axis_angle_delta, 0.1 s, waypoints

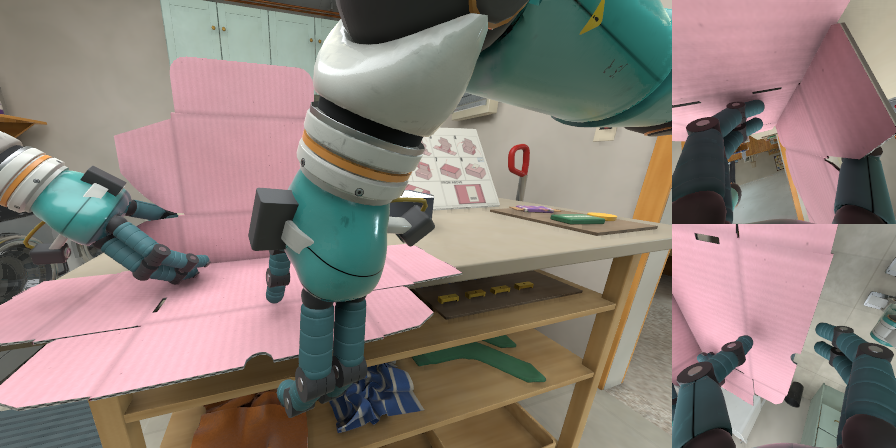R 376 -20 10, 36 25 -90, -88 -23 -42, 69, tips 0 -44 145, 12 42 147, -12 43 146. L 542 102 32, 33 -71 -62, 94 18 30, 47, tips 0 33 145, 12 -29 145, -12 -32 146. Base. Head -13 15. Camera 191 -20 150, 95 -21 -25, -22 -98 0

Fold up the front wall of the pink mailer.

right position: 1.7 0.1 -0.6; rotation: 0.09 0.97 -0.23 3.8; gripper: 7.0; thumb: 0.0 -0.1 0.0; index: 0.0 0.0 0.0; middle: 0.0 0.0 0.0
left position: 0.1 0.4 -1.6; rotation: 0.97 0.21 -0.12 0.8; gripper: 4.9; thumb: 0.0 -0.5 -0.1; index: 0.0 -1.1 0.4; middle: 0.0 0.0 0.0
base: 0.0 0.0 0.0
